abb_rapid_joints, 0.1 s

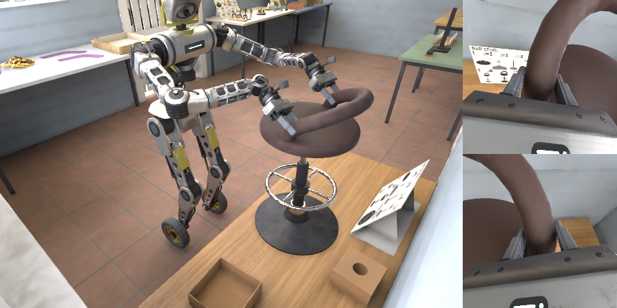R joints 71 21 -75 84 16 -75 -122, 657 -96 597, 84 -12 -53, 0 -98 22, 52. L joints 55 39 -48 85 43 -50 -157, 672 219 596, 81 -22 -55, -25 -97 2, 52. Torso joints 441. Base. Camera 1031 -908 1094, -52 64 -56, 79 62 -3
T_ROB_R: MoveAbsJ [70.8,20.9,-75.1,84.4,16.3,-75.0,-121.6], vmax, fine, tool0;
T_ROB_R: g_MoveTo 51.8;
T_ROB_L: MoveAbsJ [55.3,39.5,-47.8,85.2,42.9,-50.0,-157.2], vmax, fine, tool0;
T_ROB_L: g_MoveTo 51.8;
Set_torso [441.4];
Set_base [0.0,0.0,0.0];

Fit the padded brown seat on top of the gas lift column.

T_ROB_R: MoveAbsJ [71.0,20.9,-75.0,84.2,16.8,-75.2,-122.0], vmax, fine, tool0;
T_ROB_R: g_MoveTo 42.3;
T_ROB_L: MoveAbsJ [55.6,39.3,-48.0,84.9,42.4,-50.5,-157.1], vmax, fine, tool0;
T_ROB_L: g_MoveTo 41.7;
Set_base [0.1,0.0,0.0];
